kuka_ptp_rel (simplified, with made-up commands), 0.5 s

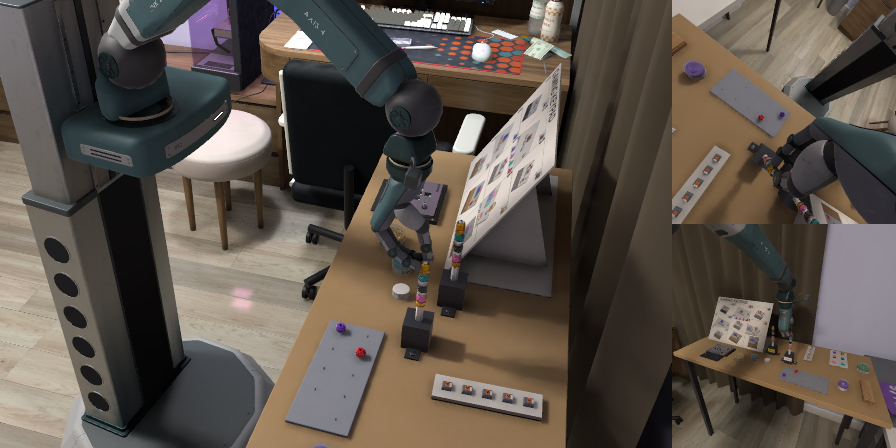R joints 11 41 84 55 169, 647 -121 170, 60 1 -80, -80 -1 -60, 0, tips 10 38 123, 24 55 124, 6 51 123. Torso joints 708. Camera 866 -935 828, -33 74 -58, 91 41 1

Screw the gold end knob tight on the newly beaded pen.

PTP_REL {A1 -0.02, A2 -0.15, A3 0.22, A4 -0.10, A5 0.02}
GRIP(23.4)
SET_thumb({thumb_x 0.2, thumb_y -13.9, thumb_z 2.5})
SET_index({index_x 1.0, index_y 10.4, index_z 1.4})
SET_middle({middle_x 1.0, middle_y 11.9, middle_z 1.8})
